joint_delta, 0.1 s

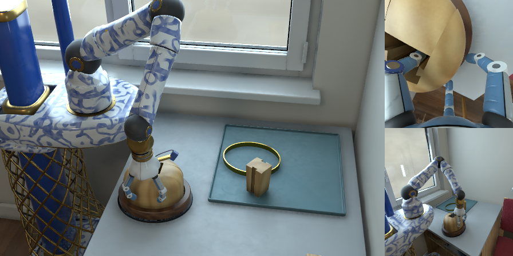R joints 3 54 -51 127 73 47 -19, 303 -232 90, 1 11 -99, 0 -99 -11, 83, tips 0 -58 146, 38 23 146, -39 24 146. Torso joints 580. Base. Camera 663 -1321 1112, -16 80 -57, 98 18 -2

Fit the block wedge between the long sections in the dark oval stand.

R500500500500500500500514t500499500i509504500m492504500
